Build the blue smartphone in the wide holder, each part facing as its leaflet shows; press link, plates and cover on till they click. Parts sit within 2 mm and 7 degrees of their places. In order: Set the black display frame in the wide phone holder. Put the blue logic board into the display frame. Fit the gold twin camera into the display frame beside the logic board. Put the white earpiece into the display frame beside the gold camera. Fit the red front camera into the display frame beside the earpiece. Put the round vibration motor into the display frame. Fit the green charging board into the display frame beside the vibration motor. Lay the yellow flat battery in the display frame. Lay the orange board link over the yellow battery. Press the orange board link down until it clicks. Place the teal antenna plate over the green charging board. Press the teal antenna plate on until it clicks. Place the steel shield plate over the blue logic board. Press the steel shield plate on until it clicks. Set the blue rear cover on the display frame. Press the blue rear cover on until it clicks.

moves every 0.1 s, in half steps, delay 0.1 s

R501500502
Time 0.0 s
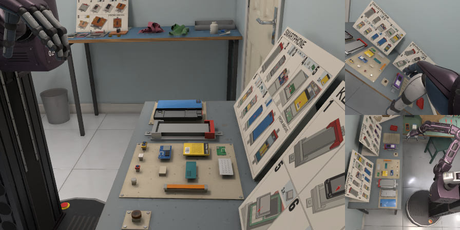C524 R445527381500600500599500487081t513490603i518589604m503590605r489590602l476588586e363474410

B500496500
B499484500
B499470500
B498459500
B498456500
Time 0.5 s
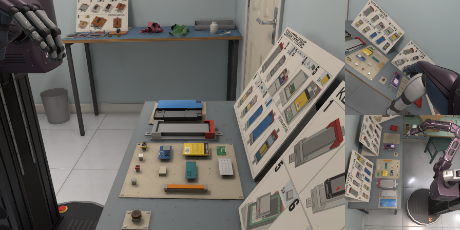C524 R444526373500600500599500487081t513490603i518589604m503590605r489590602l476588586e362474404

B498460500
B499469500
B499484500
R503496510
hold
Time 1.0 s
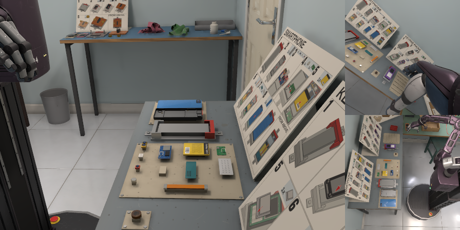C524 R441527357500600501599500487081t513490603i518589604m503590605r489590602l476588586e358474387

hold
hold
hold
hold
hold
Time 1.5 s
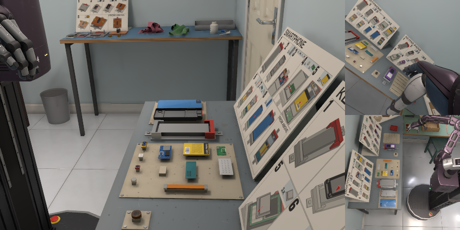C524 R441527357500600500599500487081t513490603i518589604m503590605r489590602l476588586e359474388

hold
R501500502m500497500
Ri498500500m500480498r500487501l500496502
Ri496500500m501457483r500463494l502476506
Ri496500500m502454463r502448471l505451493
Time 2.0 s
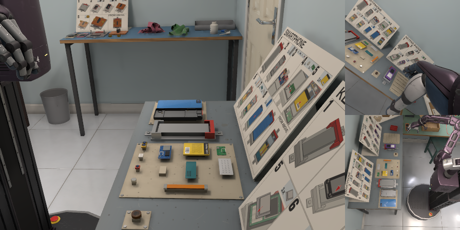C524 R441527358500600500599500487080t513490603i517589604m503575604r489581603l477584588e359474388

Rm501472464r502461456l506451469
Rm501490479r502485465l504474462
Rm500498493r501497485l501495473
Rm500499495r500500497
Rr500500496l500500496
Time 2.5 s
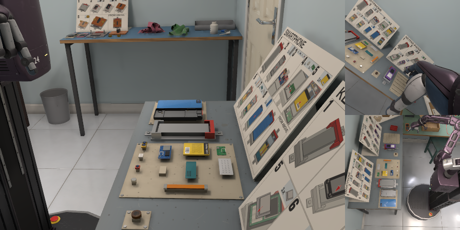C524 R441527358500600500599500487060t513489603i513588604m505536565r492534559l482533553e358474388

R504500502500498500500r500500496
R509504504499494498500r500500498
R517510506498488492500r500500499
R528518509496482489500e504518479
R539524512493474483500e509524472
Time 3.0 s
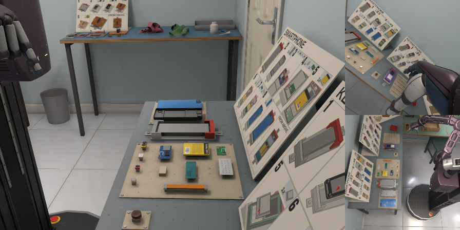C524 R443528358503600499600497492060t513489603i513588604m505536562r492534556l482533550e359475386

R548530516491468480500e513532463
R559534519487462473500e513546454
R567538524484460468500e517556449
R575540531481458462500e522564446
R581540537478458457500e528572445
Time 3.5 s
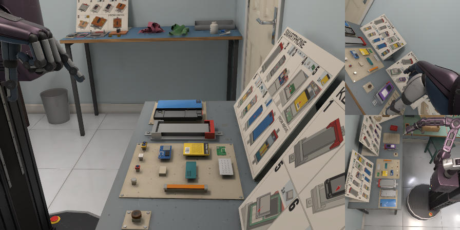C524 R456536362524597493595478522060t513489603i513588604m505536562r492534556l482533550e362483377

R586538543475460452500e533580445
R592536549470464448500e540590445
R592532553468472447500e545598449
R593530558465478446500e554608453
R588526563461484448500e560610459
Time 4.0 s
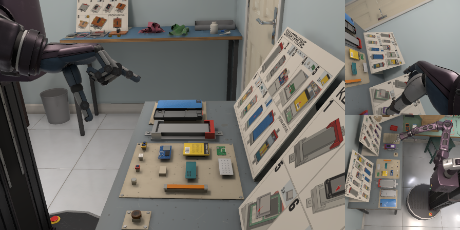C524 R478544372561578486570454554060t513489603i513588604m505536562r492534556l482533550e370502365

R584524567460490449500e566612470
R579524570458500455500e572614480
R576526577462506462500e582622490
R574536582473510476500e592622503
R574554594490510494500e602622518
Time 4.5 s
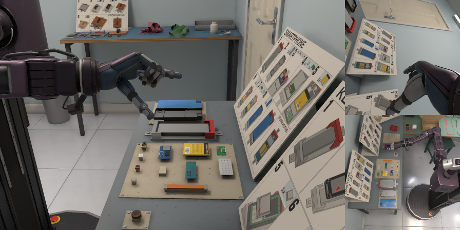C524 R497549387584544469551452571060t513489603i513588604m505536562r492534556l482533550e386528359

R571572609505506513500e613610533
R564584629511498528500e615596545
R554584651509488536500e620578558
R539578671504476539500e618562566
R521566683497468539500e613544574
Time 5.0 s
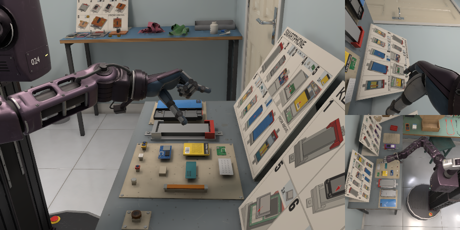C524 R512567416577558471558458570060t513489603i513588604m505536562r492534556l482533550e412553367

R503554687489460538500e606532578
R485542681485456534500e597518578
R470532671481452531500e587508577
R462524652480452525500e575500572
R457516635480454521500e564496569
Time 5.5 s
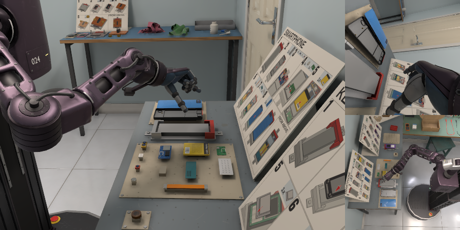C524 R511579457564576487539481590060t513489603i513588604m505536562r492534556l482533550e436560385

R454512613481458515500e553494562
R456506592484464512500e543492552
R462504570487470510500e533492541
R473502550491478508500
R483502530493486504500
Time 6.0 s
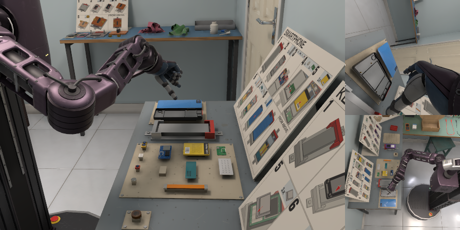C524 R501581481558581495512498599060t513489603i513588604m505536562r492534556l482533550e449559399

R492500514497494502500
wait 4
R499500503
hold
R498498504
R498498504
hold
hold
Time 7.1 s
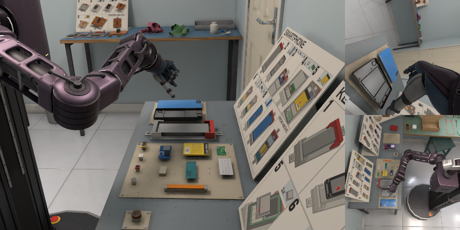C524 R499582483557582496507500600060t513489603i513588604m505536562r492534556l482533550e451558402

hold
R502524503
R506548503
R509570504
R509572504
R506556503
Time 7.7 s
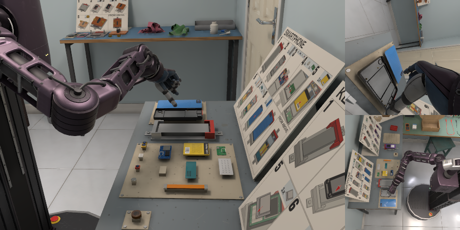C524 R501591484557582496507500600060t513489603i513588604m505536562r492534556l482533550e449561403

R504538502
R502520503
R499512503
R499504503
hold
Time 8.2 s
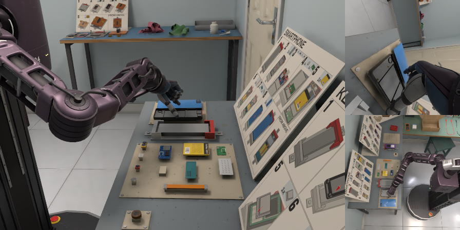C524 R502598484557582496507500600060t513489603i513588604m505536562r492534556l482533550e447566404

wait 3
R498508501
R498518501500498500500
R500520500
R500514500
hold
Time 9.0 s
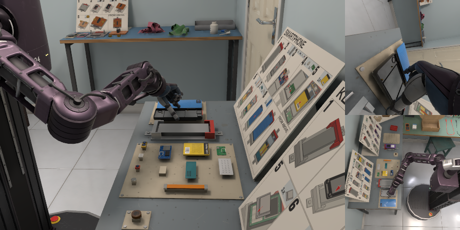C524 R502601484557582496507500600060t513489603i513588604m505536562r492534556l482533550e446567404

hold
R499500503
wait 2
Rt500505501i499495501
hold
Rt500507501i500495500
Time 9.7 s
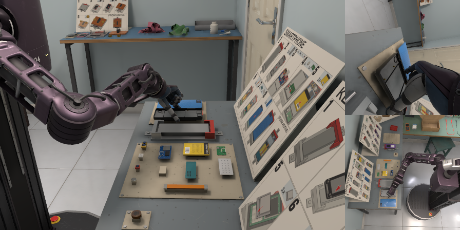C524 R502602484557582496507500600058t513491604i513586605m505536562r492534556l482533550e446567404

Rt500506500i500500499
Rt500505501
Rt500510502i500495501m500500498r500500498l500501498
Rt500516503i500489502m500500497l501500498
Ri501488502r500500497l501500498
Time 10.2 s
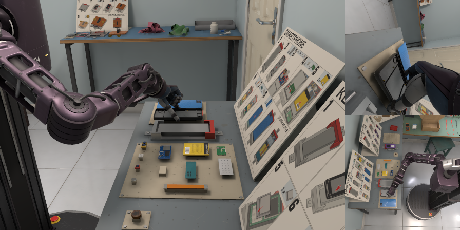C524 R502601484557582496507500600050t513496604i512580606m505536562r492534555l482533550e446567404

Rt501516501m500500497l501500498
Rt501515501r500500498
Rm500500497r500500498l500500498
Ri500488501r500500498l500500498
Rm501500497r500500498
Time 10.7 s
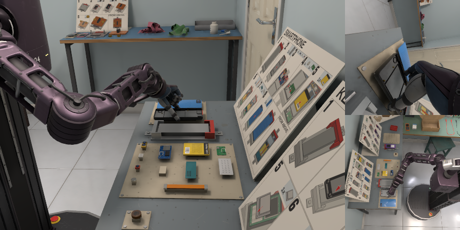C524 R502601484557582496507500600048t513497605i513579607m505536557r492534551l482533546e446567404

R498496501r500500498l500501498
R499474494
R502454478m500501499r500501498
R509454442499502498500
R512474408497502499500
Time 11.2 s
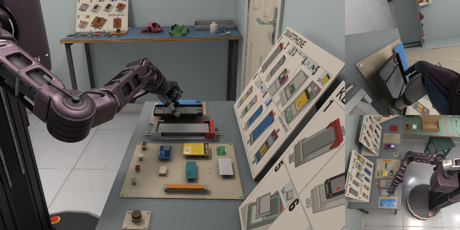C524 R502596481557582496507500600047t513498605i512578607m506537554r492534548l482534544e447565402

R514492391
R513500396496500500500
R509506426m500501499r499501499l500501499
R505512456
R502512483
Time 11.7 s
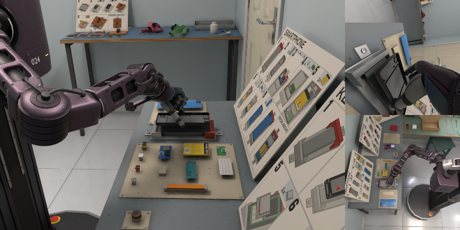C524 R505595459557582494507502600048t513498605i512579607m506538553r491535548l482535543e440558387

R502510495
hold
hold
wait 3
R497506502502500499500
R497512502503502498500
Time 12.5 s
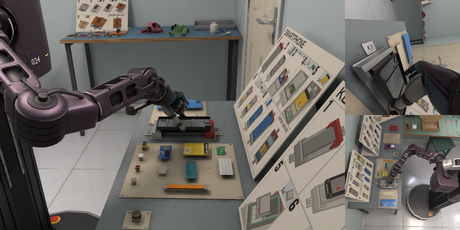C524 R506597458557582494507502600048t513498605i512579607m506538553r491535547l482535543e439558386

R497516502
R498514504
R498508504502500499500
hold
hold
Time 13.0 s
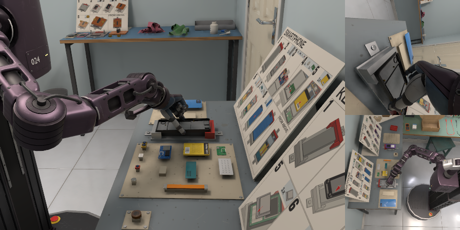C524 R505600458558581495508500600048t512498605i512579606m506538553r491535547l482535543e438560386

hold
hold
R501506502501500502500
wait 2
R501506502499500503500
hold
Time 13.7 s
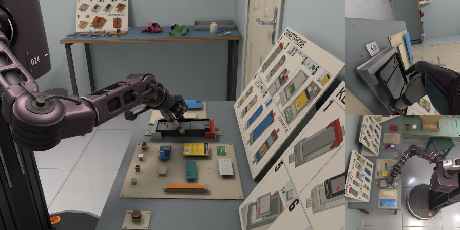C524 R505600458558581496508499600048t511498605i512579606m506538553r491535547l482535543e437560386

hold
hold
R501506502501500502500
hold
hold
hold
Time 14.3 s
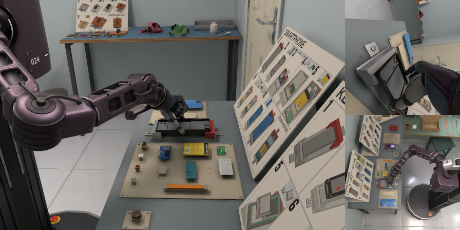C524 R505600458557582496509499600048t511498605i512578606m506538553r491535547l482535543e438560386

R501506502500500500500
hold
hold
R501500502
hold
hold
hold
R499500503
hold
hold
Rt503514501r500501500
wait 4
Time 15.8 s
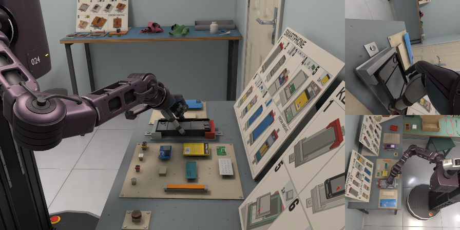C524 R505600458557582496509499600050t512497604i512579606m506538553r491536547l482535543e438560386

hold
Rt501507501i500494501
Rt500501500i500499500
Rt500498500i500502500
Rt500498500i500502499
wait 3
Ri500502500
R500494500
R500486500i500502500
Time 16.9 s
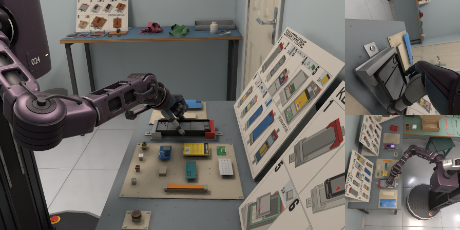C524 R505600458557582496509499600053t512494604i512580606m506538553r491536547l482535543e438560386

R498476501i501500500
R498472501t500499500i500501500m500499504r500498502l501498502
R499474503i500504499m500498506r500499503l500498505
R499484503t501498500m500498506r500499506l500500504
Ri500503499m500500505r500499504l500500502
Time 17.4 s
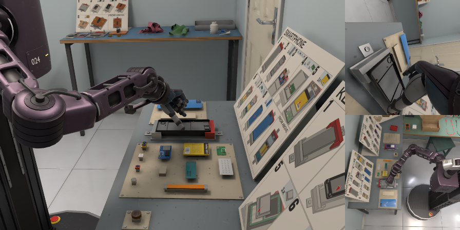C524 R505595458557582496509499600053t512494604i512582606m506537556r491535549l482533545e438558385

Ri500502500m500500504r500500503l500500501
Rr500500502l500500501
Rl500500501
Rl500500501
Rr500500501
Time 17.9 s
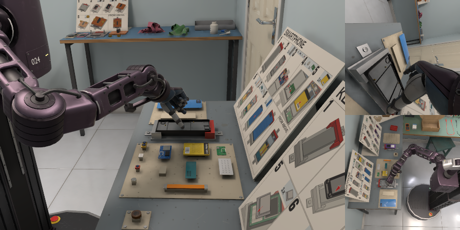C524 R505594458557582496509499600056t513493604i512586605m506536562r491534555l481533549e438558385

Ri500501500
Rt500499500i500502500l501500501
Rt500498499i501502499
Rt500497499i501502499
Ri500503499
Rl500499501
hold
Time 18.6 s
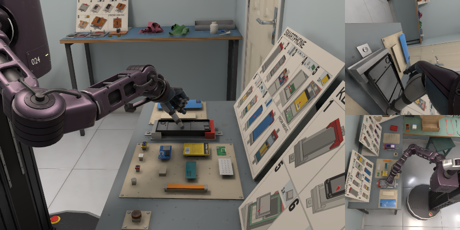C524 R505594458557582496509499600059t513490603i513587605m506536562r491534555l482533550e438558385

hold
hold
R497500495505512504500t500508500i500492500
R492500486508526507500t500513497i500488496
R488502475514542513500t500515490i500488492
R487502468518554515500t500513487i500489487
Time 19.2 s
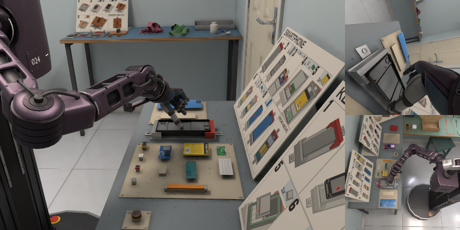C524 R505595457555584494516497599048t513497603i513579604m506536562r491534555l482532550e437559385

R485504462522562518500t501511490i501490491
R485504462522564518500t501511495i501490495
R485504461522564518500t501511499i501491499
R485502461522564518500t500506499i500497499
R484502459522564518500t500510497i501490496m500500498r500500498l501501498
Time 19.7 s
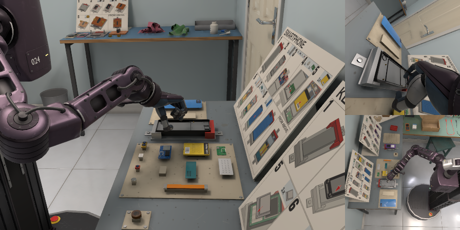C524 R501596448537592487560487579020t514517591i514562591m506536562r491534555l482532550e430565383

R484504459522566518500t500504500i500495500m499500500r500499500l501500500
R485504461520566519500t500498501
R485506461521564520500t501498501i500500502r500500501l500500501e492504498
R485504462521564520500t501500500i500499500e501480486
R488504463522562518500t501511496i502488495m500501499r500501498l500501499e509464479
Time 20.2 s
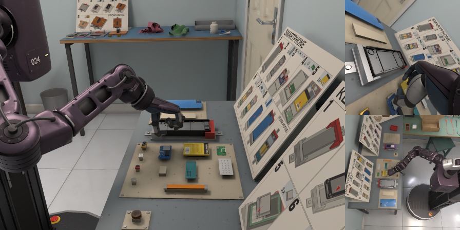C524 R497597438516598489593489536012t514521590i514556591m505536562r492533555l482532550e426570383

R489504469518556515500t500501500i500499500m500501501r501500500l500500499e511460480
R491508475514544513500r500500501l500499500e511464482
R492512482509528508500l500500501e504474486
R495518487e498484488
R496516493e495490491
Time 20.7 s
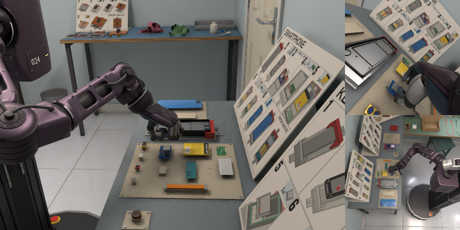C524 R494599431502600499600498495009t515524590i515554591m505537563r492534556l482532550e427562379

R499510498i500501500e499490494
hold
hold
hold
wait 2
R499510503
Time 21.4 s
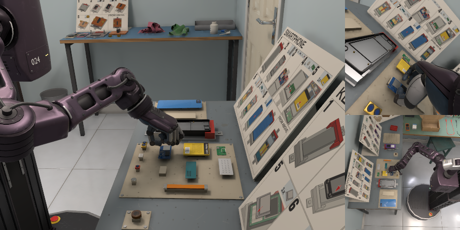C524 R494601430502600500600498494010t515523590i515555591m505537563r492534556l482533550e427560378

R500520504
R500520504500498500500
R501514502
hold
hold
